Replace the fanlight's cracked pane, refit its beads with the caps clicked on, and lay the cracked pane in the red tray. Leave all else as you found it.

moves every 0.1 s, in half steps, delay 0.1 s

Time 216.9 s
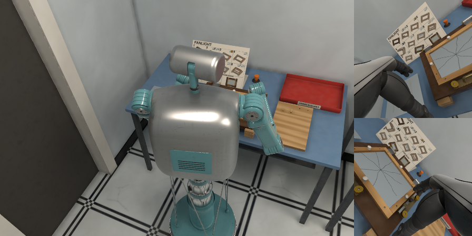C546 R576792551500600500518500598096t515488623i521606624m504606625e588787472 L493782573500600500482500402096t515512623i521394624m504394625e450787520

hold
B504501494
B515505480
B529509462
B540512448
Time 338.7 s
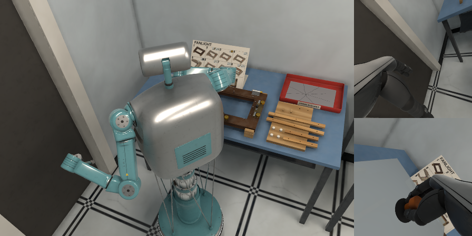C546 R482802619505600506513494599013t514533623i524559626m506562626e545757578 L348801461500600500544500410096t515512623i521394624m504394625e418779418

R608498469e604460463
R606498469e601450458
R606500467e597436456
R606498467
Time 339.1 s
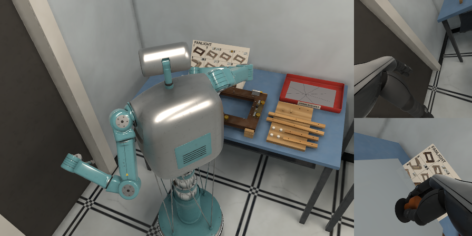C546 R504803612505600506513494599013t514533623i524559626m506562626e567750570 L348801461500600500544500410096t515512623i521394624m504394625e418779418

R606496467
R606496467500500500500
R606498467
R606498469
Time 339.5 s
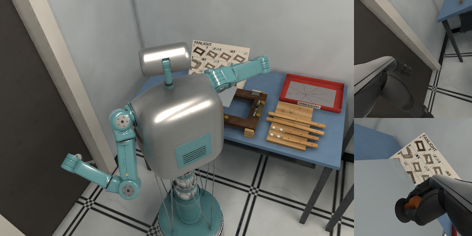C546 R526803605505600506513494599013t514533623i524559626m506562626e585732559 L348801461500600500544500410096t515512623i521394624m504394625e418779418

R602498469
R590496471
R575496476
R554496484
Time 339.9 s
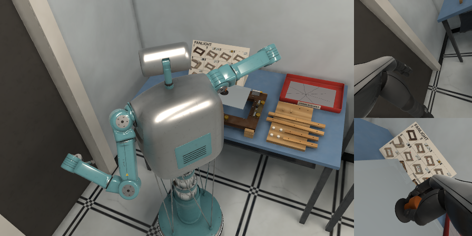C546 R546803599505600506513494599013t514533623i524559626m506562626e591711550 L348801460500600500544500410096t515512623i521394624m504394625e418779418

R537496490
R519496494
hold
hold
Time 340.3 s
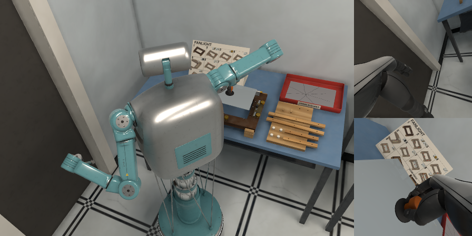C546 R553804597505600506513494599013t514533623i524559626m506562626e591704547 L348801460500600500544500410096t515512623i521394624m504394625e418779418

hold
R498510500498500498500
R496524502498502496500
R494540501499502494500
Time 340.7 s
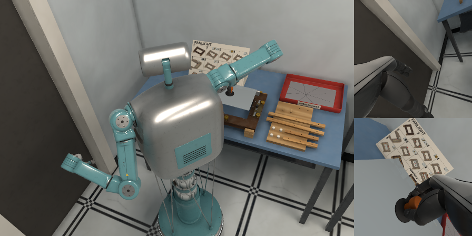C546 R553805597506600505513495599013t514533623i524559626m506562626e591705547 L348801460500600500544500410096t515512623i521394624m504394625e418779418

R494546501499502492500
R496548500499500494500
R498540500
R498532498500500498500
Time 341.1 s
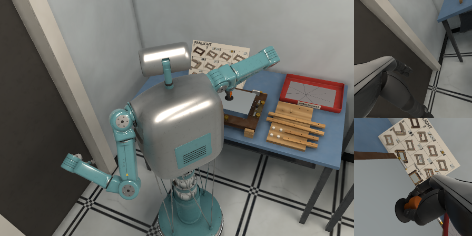C546 R552815597510599504514495599013t514533623i524559626m506562626e591715551 L348801461500600500544500410096t515512623i521394624m504394625e418779418

R498524498
R500512500t506526489
R500502500
hold
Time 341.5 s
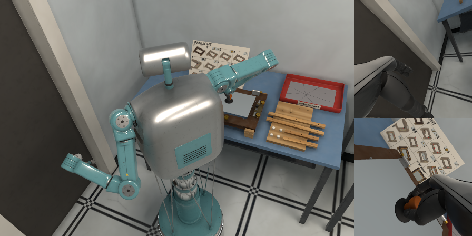C546 R552820597511599504514495599013t515533623i524559626m506562626e590721553 L348801461500600500544500410096t515512623i521394624m504394625e418779418

hold
hold
hold
hold
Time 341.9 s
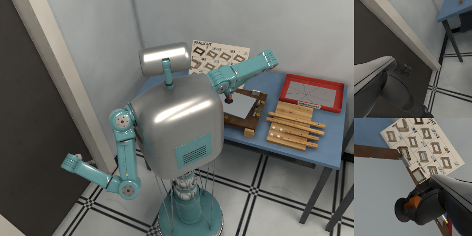C546 R552821597511599504514495599012t517533623i524560626m506562626e590721553 L348801461500600500544500410096t515512623i521394624m504394625e418779418

R500494500
Rt502526489
hold
hold
hold
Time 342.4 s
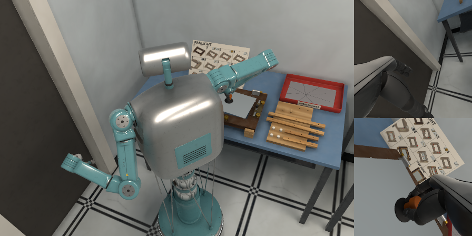C546 R552820597511599504514495599012t516533623i524560626m506562627e590721553 L348801461500600500544500410096t515512623i521394624m504394625e418779418

hold
R500496498500498500500
R500496498500494500500
R500496498500494498500
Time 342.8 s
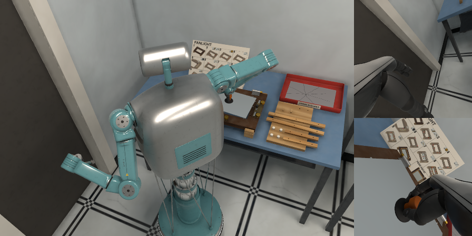C546 R552820597511599504514495599012t516533623i524560626m506562627e590721553 L348801461500600500544500410096t515512623i521394624m504394625e418779418

R500496500500494498500
R498498500500494498500
R500498498500494498500
R500498498500494498500
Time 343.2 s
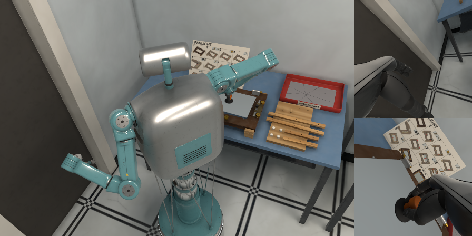C546 R552820597512599505509494599012t516533623i524560626m506562627e590720553 L348801461500600500544500410096t515512623i521394624m504394625e418779418

R500496498500494500500
R498502500500496500500
R500506500
R500510500t502525490
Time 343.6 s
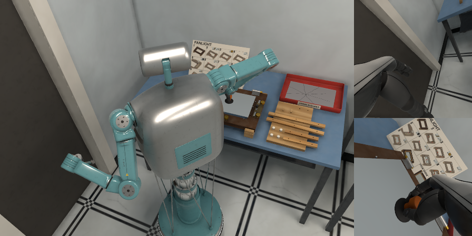C546 R552821597512599505505494600012t516533623i524560626m506562627e590720552 L348801460500600500544500410096t515512623i521394624m504394625e418779418

R500508498
hold
hold
hold
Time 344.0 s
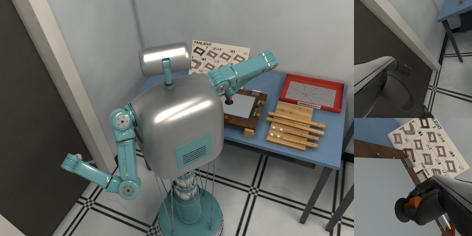C546 R552823597512599505505494600012t515533623i524560626m506562627e590722553 L348801461500600500544500410096t515512623i521394624m504394625e418779418

R498496500502502500500
R498498500502504498500
R498504498
R500508498
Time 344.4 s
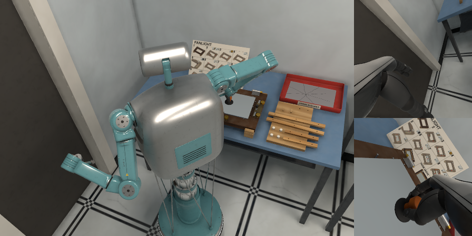C546 R552823597513599506506493600012t515533623i524560626m506562627e590723553 L348801460500600500544500410096t515512623i521394624m504394625e418779418

R502508500
R500506500
R498502500
hold
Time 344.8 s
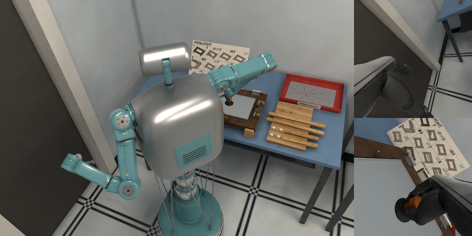C546 R552826597513599506507493600012t515533623i524560626m506562627e590724553 L348801460500600500544500410096t515512623i521394624m504394625e418779418

hold
R499500494514498499500
R499500488530496497500
R498502484538496498500
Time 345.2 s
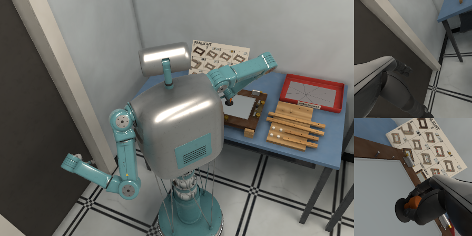C546 R552826597514598512506487599012t515534623i524560626m506562627e589725553 L348801460500600500544500410096t515512623i521394624m504394625e418779418

R500504484538494498500t501524490i497485494m500488495
R500508484538494498500
R500510484539496496500t502521491i496482493m500484492
R501510488528496497500m500484493
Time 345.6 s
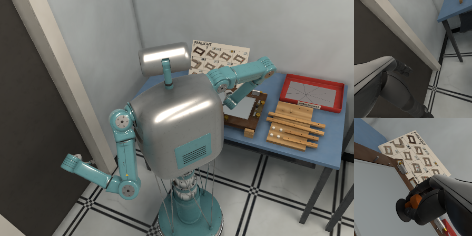C546 R552825595514592537502462593014t515537622i526564626m506567629e589732553 L348801460500600500544500410096t515512623i521394624m504394625e418779418

Rt502518493i496481494m500481492
hold
R502510500
Ri496485494m499483492
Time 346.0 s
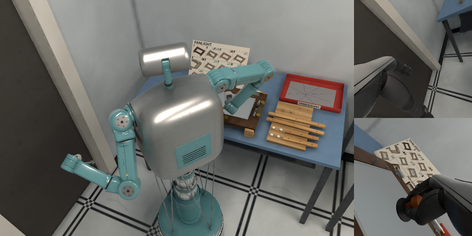C546 R552825594514588546501454589011t514537622i525560626m506566628e588736552 L348801460500600500544500410096t515512623i521394624m504394625e418779418

R504506498
R504496498
R504482500498502500500
R502466502496502502500t504521491i497487495
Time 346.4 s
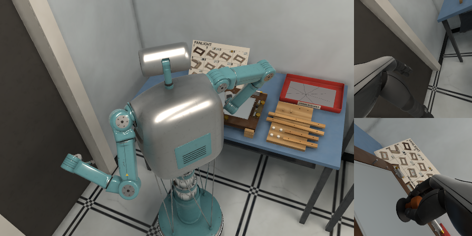C546 R552824594514588545501454589011t513535622i524559625m505564627e588736552 L348801460500600500544500410096t515512623i521394624m504394625e418779418

R505446507492504503500
R514432518485506504500
R530438535481508506500
R548462557477508508500
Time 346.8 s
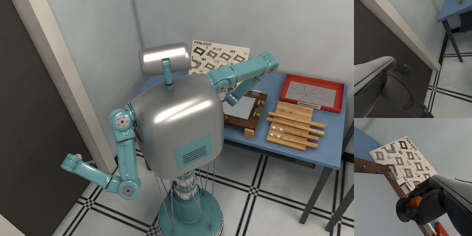C546 R554813596513592538505461592011t513535622i524559625m505564627e590724552 L348801460500600500544500410096t515512623i521394624m504394625e418779418

R565484573477508508500
R572494582477508508500
R574496582479508508500
R570498582479508508500
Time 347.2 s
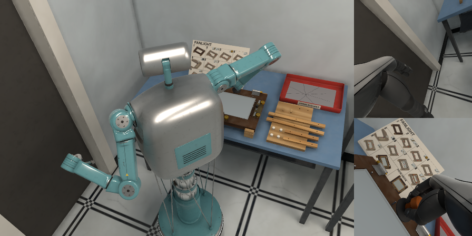C546 R567810611510597521513478597011t513535622i524559625m505564627e591710550 L348801460500600500544500410096t515512623i521394624m504394625e418779418

R561498571483508506500
R543498551487506505500
R527498531492504503500t505522492
hold
